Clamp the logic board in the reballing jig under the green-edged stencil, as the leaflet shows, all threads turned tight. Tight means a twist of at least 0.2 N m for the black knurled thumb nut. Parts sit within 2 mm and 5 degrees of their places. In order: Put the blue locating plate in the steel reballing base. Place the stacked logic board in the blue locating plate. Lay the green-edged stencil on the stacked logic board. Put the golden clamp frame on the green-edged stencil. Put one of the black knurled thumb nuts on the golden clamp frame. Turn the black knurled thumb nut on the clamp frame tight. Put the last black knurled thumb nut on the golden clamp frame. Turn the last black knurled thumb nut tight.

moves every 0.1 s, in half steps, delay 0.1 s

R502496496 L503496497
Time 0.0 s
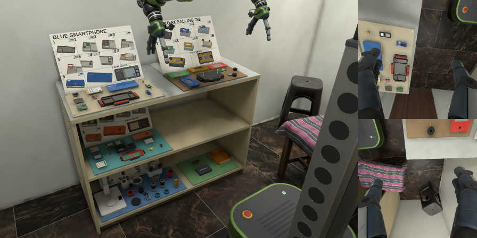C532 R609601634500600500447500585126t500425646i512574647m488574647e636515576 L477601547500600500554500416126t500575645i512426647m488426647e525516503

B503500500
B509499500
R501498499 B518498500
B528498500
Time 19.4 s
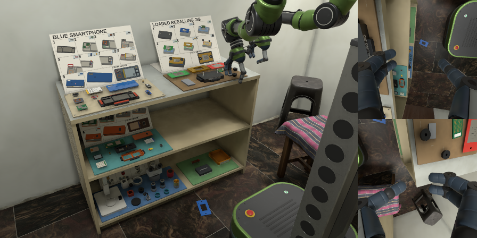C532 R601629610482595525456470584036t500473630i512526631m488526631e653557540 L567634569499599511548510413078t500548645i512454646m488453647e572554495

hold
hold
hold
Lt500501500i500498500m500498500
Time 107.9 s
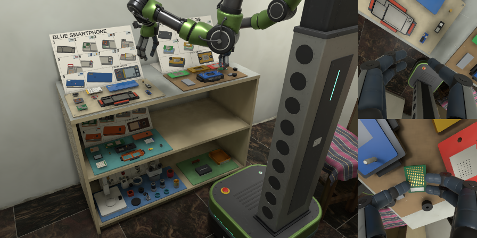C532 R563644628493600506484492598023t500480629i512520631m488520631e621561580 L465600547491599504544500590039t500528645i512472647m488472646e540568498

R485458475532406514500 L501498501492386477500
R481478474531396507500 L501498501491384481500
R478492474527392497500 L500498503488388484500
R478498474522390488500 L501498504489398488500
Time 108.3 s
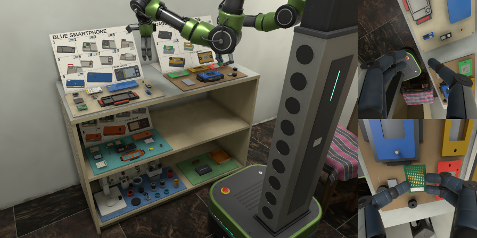C532 R559639623480597516431474567023t500480629i512520631m488520631e624564572 L465600547505600496475505597039t500528645i512472647m488472646e542568498

R477498475512388478500 L501498501499422501500
R477498475504388469500 L504498499507448513500
R474496475497388465500 L506498497508472514500
R475496474493388463500
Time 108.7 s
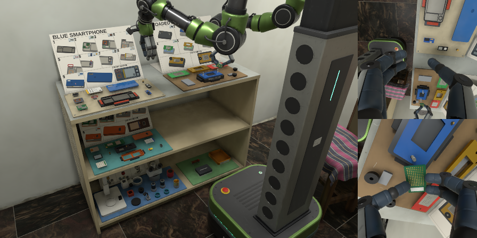C532 R555639620488599508402487512023t500480629i512520631m488520631e617562572 L466600547501600499448502585039t500528645i512472647m488472646e548569496

R475496477493386469500
R477498475492386474500
R477498475496386484500
R478498474497386491500
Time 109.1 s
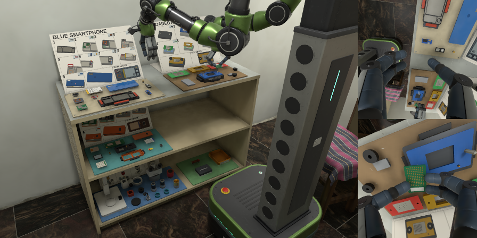C532 R552639616498600500410499457023t500480629i512520631m488520631e611560570 L465600547500600499447501585039t500528645i512472647m488472646e549569495

R481498474500386497500
R481498474501386499500
R480498475501386501500
R480498475501386501500
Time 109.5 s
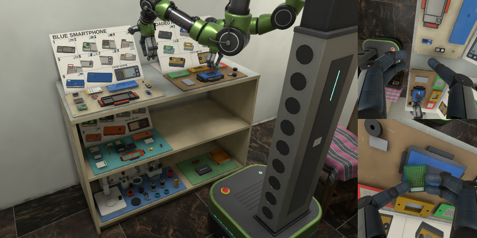C532 R547639611500600499461499408023t500480629i512520631m488520631e617564564 L466600547500600500447501585039t500528645i512472647m488472646e549569495

R480500475501386501500
R480502475501386501500
R481510477501392501500
R482518481501404501500
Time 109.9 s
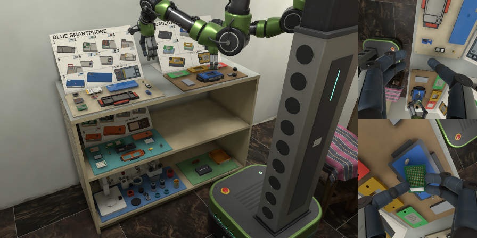C532 R544640607501600499522499403023t500480629i512520631m488520631e626566560 L466600547500600500447501585039t500528645i512472647m488472646e549569495

R486524485501428501500
R492524491501454501500
R497518494500476503500
L501498499
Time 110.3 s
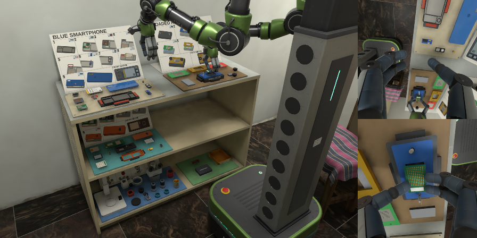C532 R542643606501600500547500412023t500480629i512520631m488520631e628567559 L466600547500600499447501585039t500528645i512472647m488472646e549569495

hold
hold
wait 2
R501502499
R501506499
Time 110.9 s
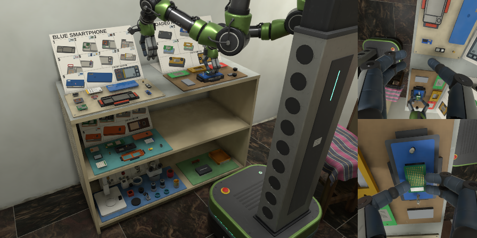C532 R542644606500600500548500412023t500480629i512520631m488520631e629567559 L465600547500600500447501585039t500528645i512472647m488472646e549569495

R501510499
R501510499
R501510499
R503508500
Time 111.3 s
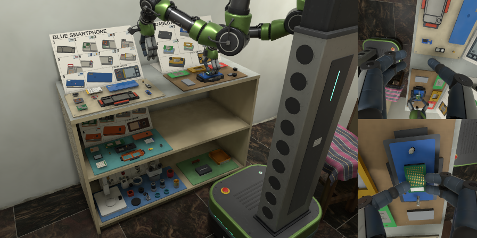C532 R542646606500600500548500412023t500480629i512520631m488520631e628567559 L465600547500600500447501585039t500528645i512472647m488472646e549569495

R503508500
R501508501
hold
hold
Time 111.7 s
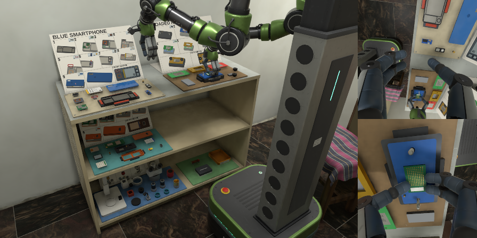C532 R542647606500600500548500412023t500480629i512520631m488520631e628567560 L465600547500600500447501585039t500528645i512472647m488472646e549569495

hold
Rt500502499i500498499m500498499
Rt500501500i500499500m500499500
Rt500499500i500501500m500501500
Rt500497500i500502500m500502500
Rt500496500i500504500m500504500
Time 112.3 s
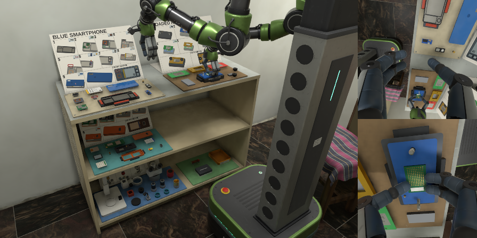C532 R542647606500600500548500412024t500480628i512521631m488521631e627567560 L465600547500600500447501585039t500528645i512472647m488472646e549569495

Rt500494500i500505500m500505500
Rt500493501i500507500m500507500
Rt500493501i500506500m500506500
Rt500494502i500505500m500505500
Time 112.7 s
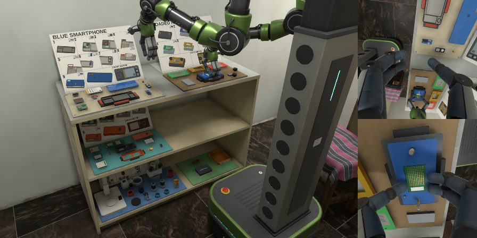C532 R542647606500600500548500412035t500474628i512526631m488526631e627567560 L465600547500600500447501585039t500528645i512472647m488472646e549569495

Rt500495502i500501500m500501500
Rt500497501
Rt500502500i500497499m500497499
R501502499t500504499i500497499m500497499
Rm500497499
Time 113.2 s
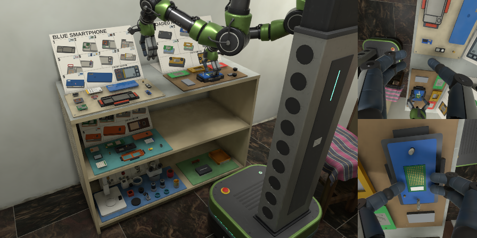C532 R542647606500600500548500412037t500473628i512527630m488527630e628567560 L465600547500600500447501585039t500528645i512472647m488472646e549569495

Rt500499501i500500501m500500501
Rm500501501
hold
R503498500t500487506i500509504m500509504
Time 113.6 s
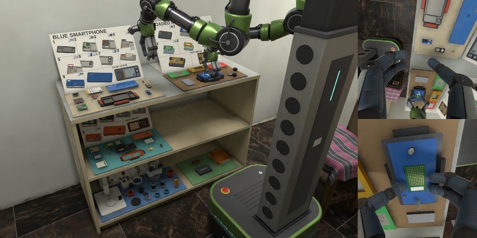C532 R542647606500600500548500412036t500474628i512527631m488527631e628567560 L466600547500600500447501585039t500528645i512472647m488472646e549569495

R503494500t500484509i500512507m500510506
R501478501t500483508i500512506m500509505
R500458500t500487506i500509505m500506504
R479428506t500500501i500503501m500503501
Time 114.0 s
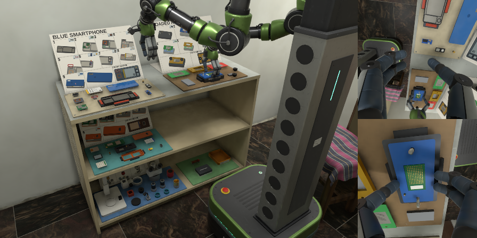C532 R542644606500600500548500412064t500456637i512539638m488537637e628567559 L465600547500600499447501585039t500528645i512472647m488472646e549569495

R453404511t500505498i500498499m500500501
R422396519t500506497m500499499
R393400526t500504498
R372418533
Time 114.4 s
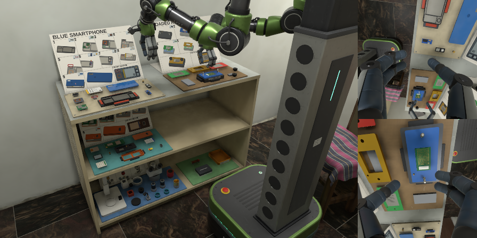C532 R528627609500600500548500412058t500462635i512537637m488537636e620565562 L466600547500600500447501585039t500528645i512472647m488472646e549569495

R360442538i500499500
R362466536
R373482534500500500500
R399488526
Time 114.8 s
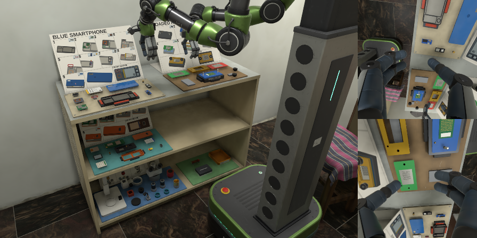C532 R508622615501600499548499412057t500463635i512537637m488537636e597553570 L465600547500600499447501585039t500528645i512472647m488472646e549569495

R433492516
R463494507
hold
hold
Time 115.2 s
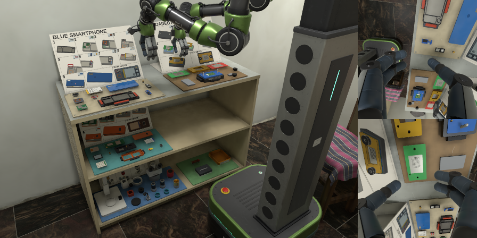C532 R499621617501600500548499412057t500463635i512537637m488537636e587545573 L465600547500600500447501585039t500528645i512472647m488472646e549569495

L503498500
hold
hold
R503502500 L503502500
R503514500e497512503 L503514500e499516501
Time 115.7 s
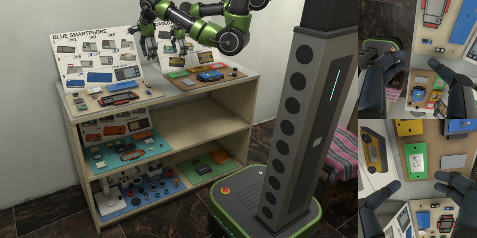C532 R499622617500600500548500412057t500463635i512537637m488537636e587544573 L465600547500600500447501585039t500528645i512472647m488472646e549569495

R503530500e497530503 L503530500e499532501
R503548500e496542504 L503548500e500548500
R503562500e493546504 L501562499e501552499
R503560500e493546504 L501560499e501554499
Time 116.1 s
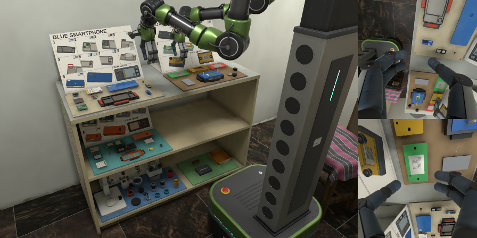C532 R499628617500600500548500412057t500463635i512537637m488537636e586550573 L465607547500600500447501585039t500528645i512472647m488472646e549575495

R503556500e494548503 L503556497e500554500
R503550497e497550503 L504552499e500554500
R503550497e499550501 L504550499e499554501
R503552497e497550503 L503550500e499554501
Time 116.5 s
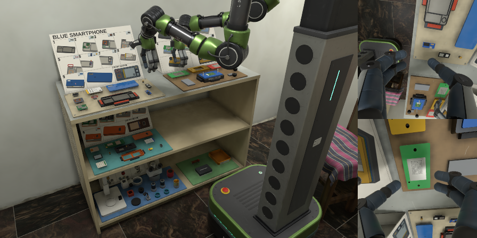C532 R499638617500600500548500412057t500463635i512537637m488537636e586558574 L466616547500600500447501585039t500528645i512472647m488472646e549584495

R503550500e497552503 L503548500e497554503
R503538500e501556501 L503540500e494554503
R503522500e501540501 Le494538503
L501508499
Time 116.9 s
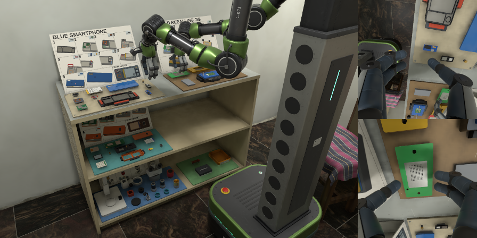C532 R499645617500600500548499412057t500463635i512537637m488537636e586567573 L466624547500600500447501585039t500528645i512472647m488472646e549592495

hold
hold
hold
hold
hold
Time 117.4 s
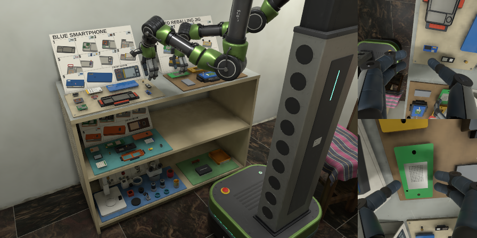C532 R499645617500600500548500412057t500463635i512537637m488537636e587568573 L465624547500600500447501585039t500528645i512472647m488472646e549593495

hold
R501500499
R501504499
R501508499
R503510500
R503512500
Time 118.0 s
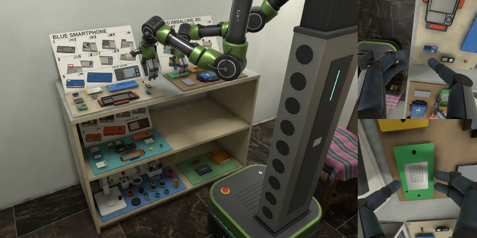C532 R499646617500600500548500412057t500463635i512537637m488537636e586568573 L465624547500600500447501585039t500528645i512472647m488472646e549593495

R503514500
R503514500
R503514500
R501512499
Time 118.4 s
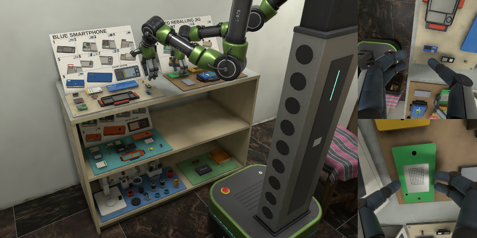C532 R499649617500600500548500412057t500463635i512537637m488537636e585566574 L465624547500600500447501585039t500528645i512472647m488472646e549593495

R504510499
hold
R503498500
hold
Rt500500501
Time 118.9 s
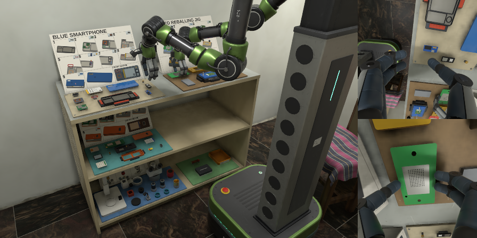C532 R499650617500600500548499412057t500463635i512537636m488537636e584566574 L465624547500600500447501585039t500528645i512472647m488472646e549593495

hold
Rm500499501
hold
hold
R503500497
R503502497
Rm500500499
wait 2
Rt500503496
R504502499t500503500i500498500m500498500
Rt500505500i500496500m500496500
Rt500503501
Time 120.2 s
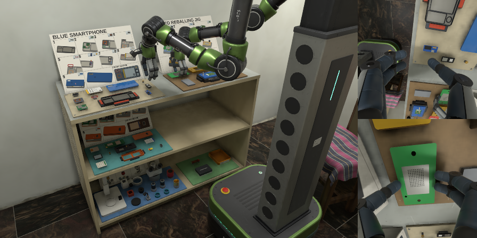C532 R499650617500600500548500412054t500464635i512536637m488536636e584566574 L465624547500600500447501585039t500528645i512472647m488472646e549593495

Rt500504499i500496499m500496499
hold
Rt500503499m500497499
R503502500t500503499i500497499m500496499
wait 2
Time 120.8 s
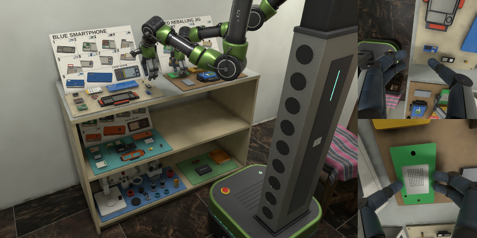C532 R499650617500600500548500412050t500467634i512534635m488534635e584566574 L465624547500600500447501585039t500528645i512472647m488472646e549593495

R503490500
R507478499m500497499
R521452496t500502499i500498499
R546434490
R583438480m500498499
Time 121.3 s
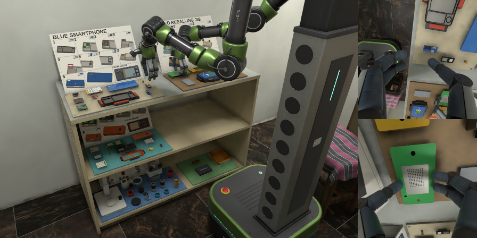C532 R500646616500600500548500412050t500466634i512534635m488534635e590571572 L465624547500600499447501585039t500528645i512472647m488472646e549593495

R620454470
R647474464
R658486461i500499499
R657494463499500499500
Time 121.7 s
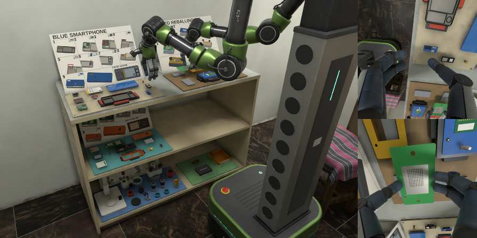C532 R522638612500600500548500412051t500466634i512534635m488534635e611585565 L466624547500600500447501585039t500528645i512472647m488472646e549593495

R644498467m500498499
R610500474
R573500481
R539498489
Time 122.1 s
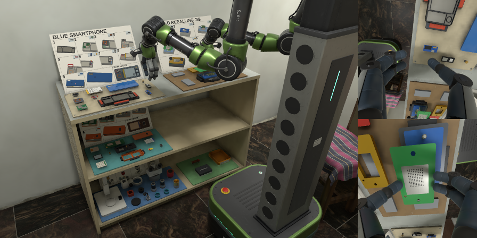C532 R541638607500600500548500412051t500466633i512534634m488534634e629591559 L466624547500600500447501585039t500528645i512472647m488472646e549593495

hold
R507500499
hold
hold
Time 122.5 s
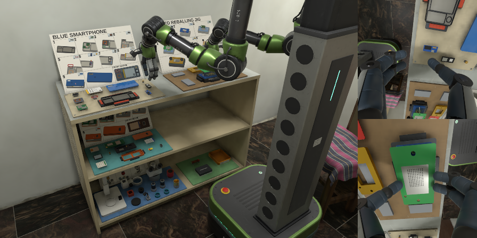C532 R543638607500600499548499412050t500466633i512534634m488534634e631591559 L465624547500600500447501585039t500528645i512472647m488472646e549593495

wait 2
R504500499500498500500
R504502499
R504506499
R501510499m500498499
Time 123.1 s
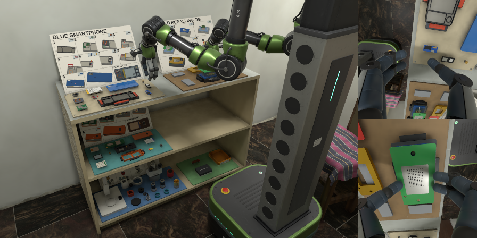C532 R543639607500600499549499413050t500467633i512534634m488534634e631591559 L465624547500600499447501585039t500528645i512472647m488472646e549593495

R501512499t500502499
R501512499
R501512499
R501512499
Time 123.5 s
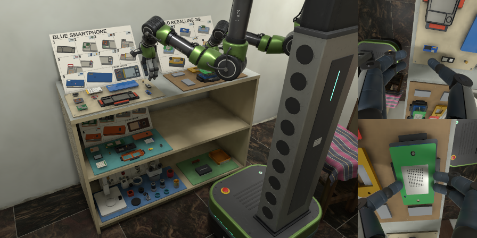C532 R543641607501600499549499413050t500467633i512534634m488534634e631591558 L465624547500600499447501585039t500528645i512472647m488472646e549593495

R503512500
R503512500
R503512500
R501512499
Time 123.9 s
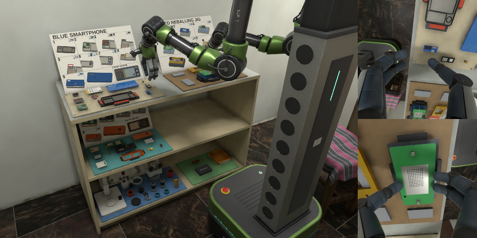C532 R543643607501600499549499413050t500467633i512534634m488534634e631591558 L465624547500600499447501585039t500528645i512472647m488472646e549593495

R501512499
R501512499m500498499
R501512499
R503512500
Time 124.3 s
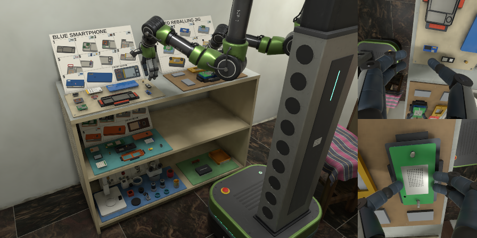C532 R543645606501600499549499413049t500467633i512534634m488533634e631591558 L465624547500600499447501585039t500528645i512472647m488472646e549593495

Ri500498499
hold
R501498499
hold
Rt500502499
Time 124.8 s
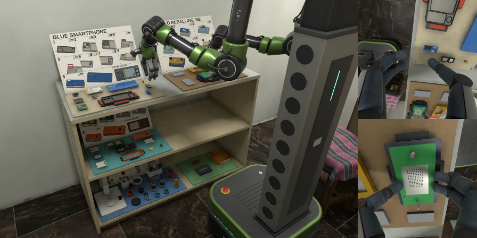C532 R543646606500600500549499413049t500467632i512533634m488533633e631591558 L465624547500600500447501585039t500528645i512472647m488472646e549593495

hold
hold
hold
R503494500t500501500m500499500
R503490500t500500501i500501500m500501500
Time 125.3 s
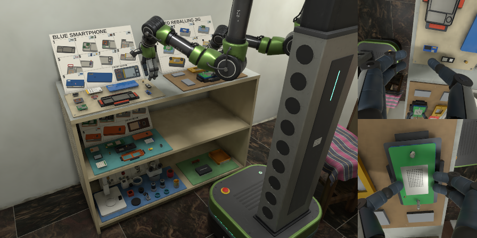C532 R543645606500600499549499413049t500467632i512533634m488533633e631591558 L465624547500600500447501585039t500528645i512472647m488472646e549593495

R503490500t500498502i500502502m500502502
Rt500497505i500503505m500503505
Rt500496505i500503505m500503505
Rt500496503i500502503m500502503
